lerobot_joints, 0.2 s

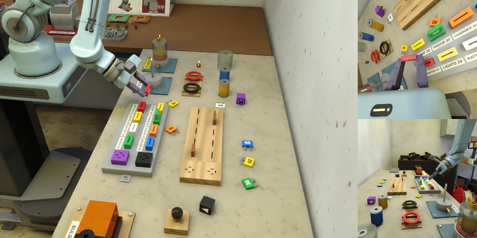R joints -4 44 -45 139 -29 -75 -103, 487 -174 89, 75 2 -66, -24 -92 -30, 27. Torso joints 507. Camera 709 -975 620, -11 79 -61, 99 14 0
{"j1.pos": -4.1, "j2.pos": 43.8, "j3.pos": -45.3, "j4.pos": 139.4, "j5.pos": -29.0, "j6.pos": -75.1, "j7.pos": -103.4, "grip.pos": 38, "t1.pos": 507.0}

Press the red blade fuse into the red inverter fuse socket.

{"j1.pos": -4.9, "j2.pos": 46.5, "j3.pos": -48.1, "j4.pos": 140.1, "j5.pos": -27.1, "j6.pos": -80.1, "j7.pos": -110.8, "grip.pos": 0, "t1.pos": 506.7}
